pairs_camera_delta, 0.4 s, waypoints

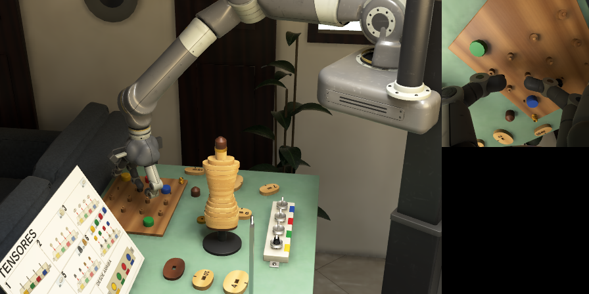R -216 125 1769, 1 89 45, -59 -36 72, 25, tips 0 -25 158, 30 122 159, 0 23 160, -30 124 157. Base. Camera 981, -1 -89 -45

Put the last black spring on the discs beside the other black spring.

position x=-28 y=-27 z=+104 rotation rx=+0.2 ry=+1.1 rz=+0.7 thumb thumb_x=+0 thumb_y=+0 thumb_z=+0 index index_x=+0 index_y=+3 index_z=-3 middle middle_x=+0 middle_y=+0 middle_z=+0 ring ring_x=+0 ring_y=-1 ring_z=+1 | base forward=+0 left=+0 turn_left=+0.0
